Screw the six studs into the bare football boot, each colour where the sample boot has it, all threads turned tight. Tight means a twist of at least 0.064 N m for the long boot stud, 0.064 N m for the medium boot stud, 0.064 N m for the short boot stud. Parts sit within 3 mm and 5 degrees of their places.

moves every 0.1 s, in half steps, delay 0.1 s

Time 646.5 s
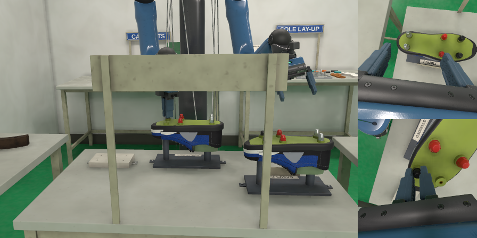C515 R487583585500600500547500411014e467542660 L597554533514577437402521505094e574539642

R500502502500606500500
R500502502500606500500
R500502502500606500500
R500502502500606500500
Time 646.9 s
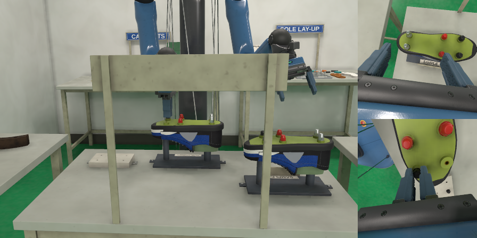C515 R487583585500600500469500405014e467542660 L597554533514577437402521505094e574539642

R500502502500606500500
R500502500500598500500
R500502500500562500500
hold
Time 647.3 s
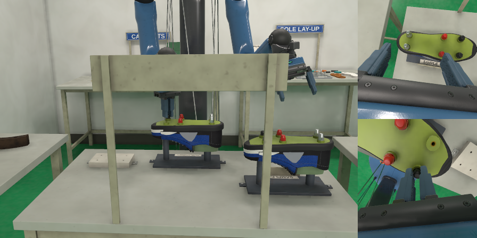C515 R487583585500600500413500451014e467542660 L597554533514577437402521505094e574539642

hold
R500502500500500500500
hold
R500502500500498500511
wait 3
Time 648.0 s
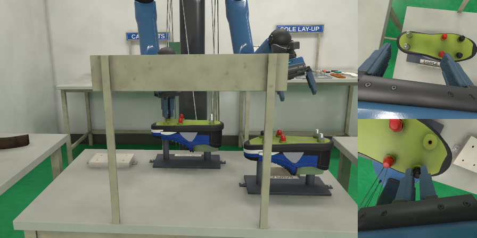C515 R487583585500600500411500455014e467542660 L597554533514577437402521505094e574539642

R500500500
hold
R500498500500492500500
R500500500500456500500
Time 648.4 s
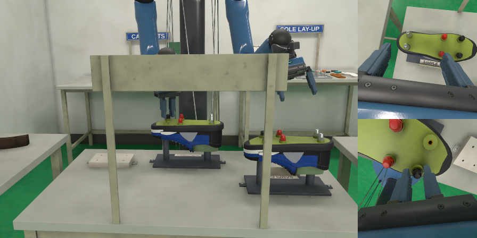C515 R487583585500600500411500454025e467542660 L597554533514577437402521505094e574539642

R500500500500416500500
R500498500500398500500
R500498502500394500500
R500500502500394500500
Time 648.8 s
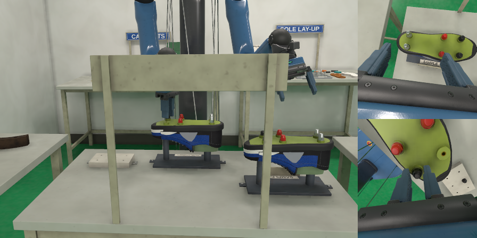C515 R487583585500600500455500411025e467542660 L597554533514577437402521505094e574539642

R500500500500394500500
R500498500500394500500
R500498500502394500500
R500500500502394500500
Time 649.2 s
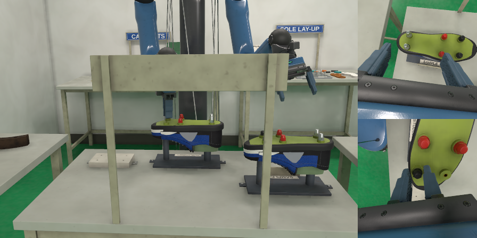C515 R487583585500600500533500406025e467542661 L597554533514577437402521505094e574539642

R500500500500394500500
R500500500500394500500
R500500500500394500500
R500500500500394500500
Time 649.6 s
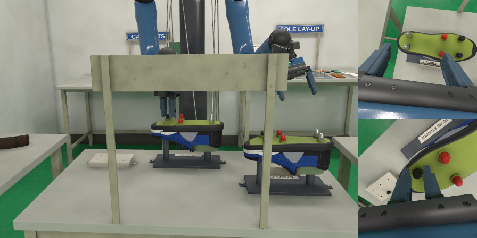C515 R487583585500600500591500459025e467542660 L597554533514577437402521505094e574539642

R498498502502396500500
R498498502502396500500
R500500500500394500500
R500500500500394500500
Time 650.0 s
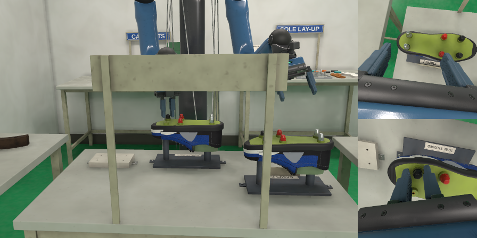C515 R487583585500600500593500537025e467542660 L597554533514577437402521505094e574539642

R500500500500394500500
R500500500500394500500
R500500500500394500500
R500498500500394500500
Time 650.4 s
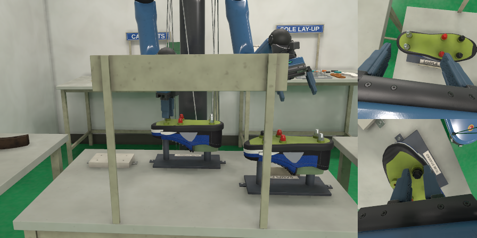C515 R487583585500600500538500593025e467542661 L597554533514577437402521505094e574539642

R500498500500394500500
R500500502500394500500
R500500502500394500500
R500500500500394500500
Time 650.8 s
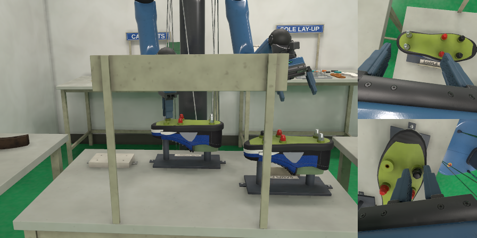C515 R487583585500600500459500591025e467542661 L597554533514577437402521505094e574539642

R500500500500400500500
R500500500500438500500
hold
hold
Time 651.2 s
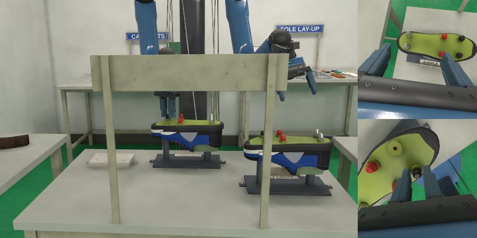C515 R487583585500600500416500554025e467542661 L597554533514577437402521505094e574539642

hold
R500498500500500500484
hold
hold
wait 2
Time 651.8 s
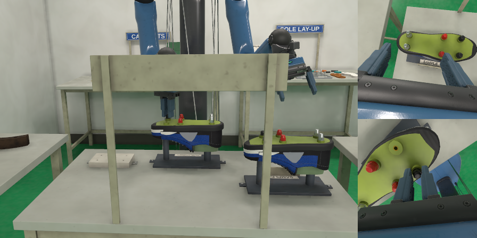C515 R487583585500600500416500554015e467542661 L597554533514577437402521505094e574539642

hold
R500500502500524500494
R500500502500568500500
R500500502500596500500
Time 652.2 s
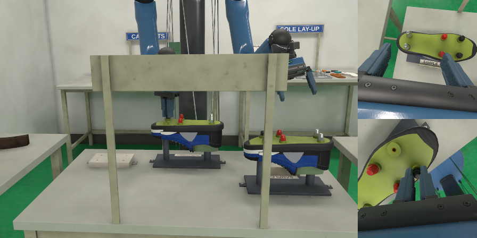C515 R487583585500600500425500566014e467542661 L597554533514577437402521505094e574539642

R500500502500604500500
R500500502500606500500
R500500502500606500500
R500500502500606500500
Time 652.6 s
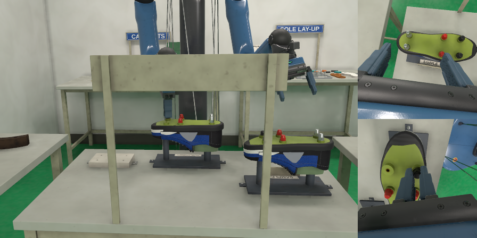C515 R487583585500600500494500600014e467542661 L597554533514577437402521505094e574539642

R500500502500606500500
R500500502500606500500
R500500502500606500500
R500500502500606500500
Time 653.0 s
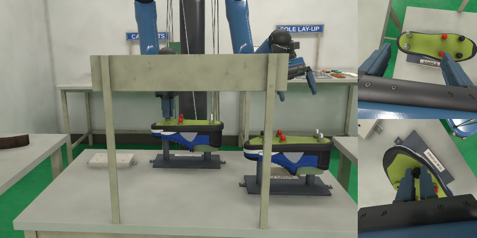C515 R487583585499600500568501573014e467542661 L597554533514577437402521505094e574539642

R500500502500606498500
R500500502500606498500
R500500502500606500500
R500500502500606500500
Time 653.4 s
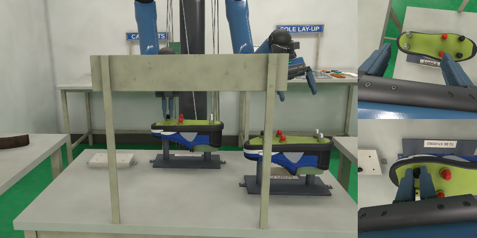C515 R487583585500600500600500502014e467542661 L597554533514577437402521505094e574539642

R500500502500606500500
R500500502500606500500
R500500502500606500500
R500500502500606500500
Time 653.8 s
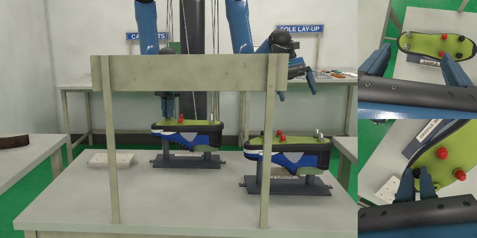C515 R487583585499600500571500429014e467542661 L597554533514577437402521505094e574539642

R500500502500606498500
R500500502500606500500
R500500502500606500500
R500500502500606500500
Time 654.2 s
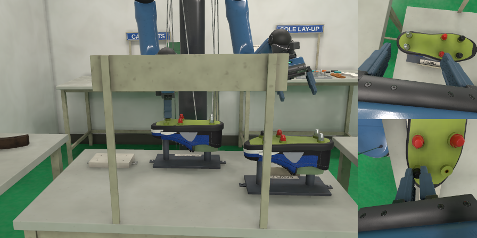C515 R487583585500600500498500400014e467542660 L597554533514577437402521505094e574539642

R500500502500606500500
R500500502500604500500
R500502502500606500500
R500502502500582500500
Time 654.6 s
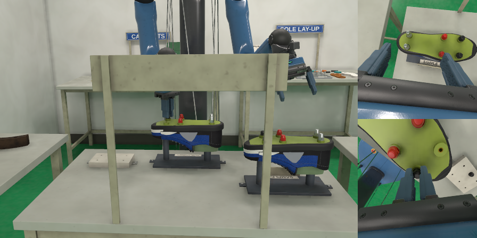C515 R487583585500600500427500432014e467542660 L597554533514577437402521505094e574539642

R500500502500538500500
R500500502500510500500
hold
hold
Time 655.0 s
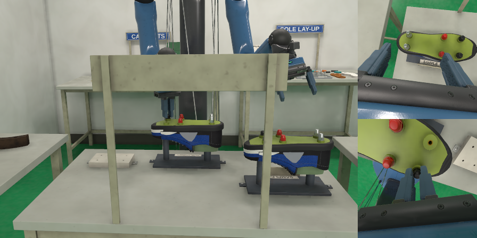C515 R487583585500600500411500455014e467542660 L597554533514577437402521505094e574539642

R500500502500500500511
hold
hold
R500500500
R500500500500476500500
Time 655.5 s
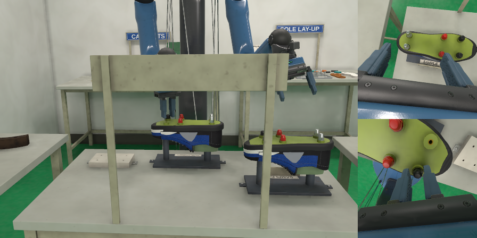C515 R487583585500600500411500455025e467542661 L597554533514577437402521505094e574539642

R500498498500432500500
R500498500500404500500
R500498500500396500500
R500500500500394500500
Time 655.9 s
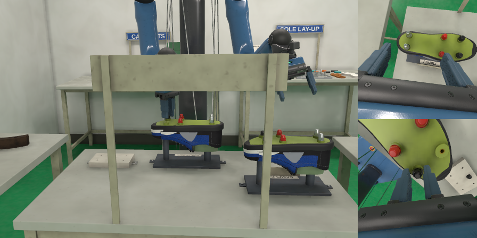C515 R487583585500600500446500416025e467542661 L597554533514577437402521505094e574539642

R500500500500394500500
R500498500500394500500
R500498500502394500500
R500500500502394500500
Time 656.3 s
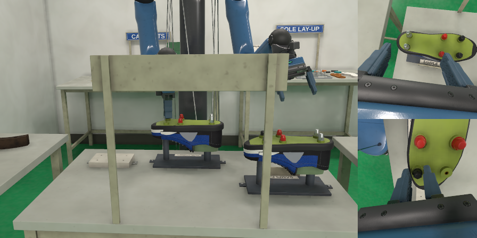C515 R487583585500600500524500403025e467542661 L597554533514577437402521505094e574539642

R500500500500394500500
R500498500500394500500
R500498502500394500500
R500500502500394500500
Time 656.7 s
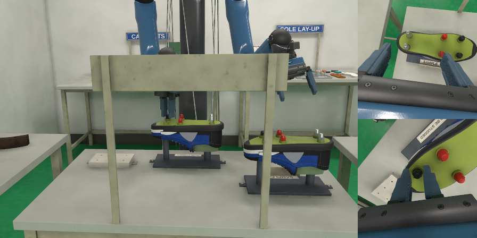C515 R487583585500600500586500450025e467542660 L597554533514577437402521505094e574539642

R500500500500394500500
R498500500502394500500
R498500500502394500500
R500500500500394500500
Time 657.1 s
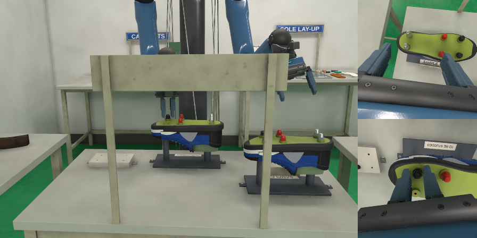C515 R487583585500600501596500528025e467542660 L597554533514577437402521505094e574539642

R500498500500394500500
R500498500500394500500
R500500500500394500500
R500500500500394500500
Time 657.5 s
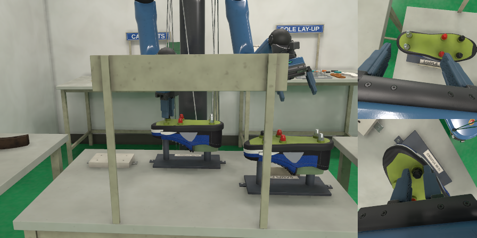C515 R487583585500600500546500589025e467542660 L597554533514577437402521505094e574539642

R500500502500394500500
R500498502500394500500
R500500500500394500500
R500500500500394500500
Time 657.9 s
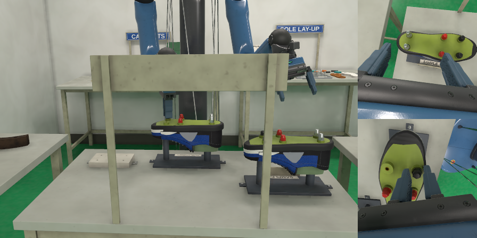C515 R487583585500600500468500595025e467542661 L597554533514577437402521505094e574539642

R500500500502394500500
R500498500502418500500
R500498500500462500500
hold
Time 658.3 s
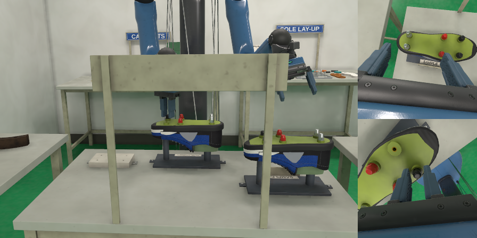C515 R487583585500600501417499555025e467542660 L597554533514577437402521505094e574539642

hold
R500500500500500500484
hold
hold
hold
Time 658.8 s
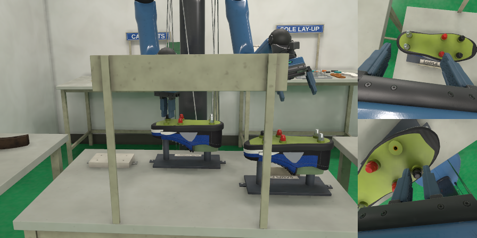C515 R487583585500600501416499554016e467542660 L597554533514577437402521505094e574539642

hold
hold
R500500500500508500494
R500500500498544500500
R500500500498584500500
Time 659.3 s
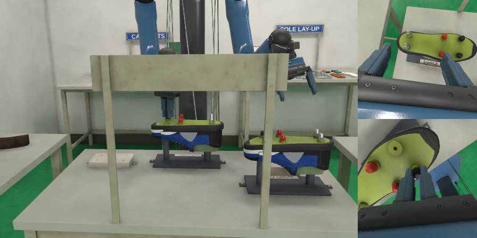C515 R487583585500600501417499556014e467542660 L597554533514577437402521505094e574539642

R500500500500602498500
R500500500500606498500
R500500502500606500500
R500500502500606500500
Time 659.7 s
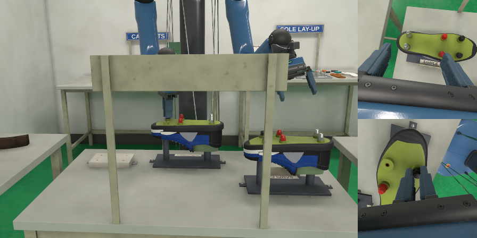C515 R487583585500600500474500597014e467542660 L597554533514577437402521505094e574539642

R500500502500606500500
R500500502500606500500
R500500502500606500500
R500500502500606500500
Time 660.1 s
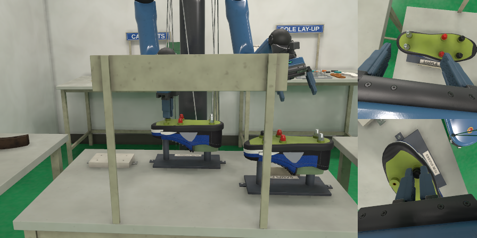C515 R487583585500600500552500586014e467542661 L597554533514577437402521505094e574539642

R500500502500606500500
R500500502500606500500
R500500502500606500500
R500500502500606500500
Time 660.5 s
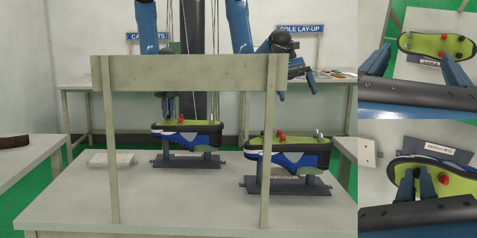C515 R487583585500600500598500522014e467542661 L597554533514577437402521505094e574539642

R500500502500606500500
R500500502500606500500
R500500502500606500500
R500500502500606500500
